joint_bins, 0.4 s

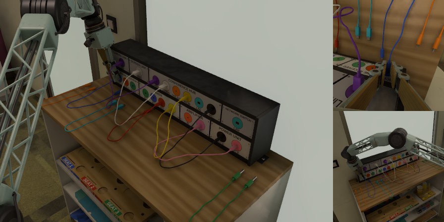R joints 46 59 51 -16 76 48, 667 -790 72, -25 -13 -96, 97 -1 -26, 13. Torso joints 49. Base. Camera -547 -5 817, 61 -57 -56, -69 -73 0

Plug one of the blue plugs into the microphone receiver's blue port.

128 128 128 128 128 128 34 128 128 128 128
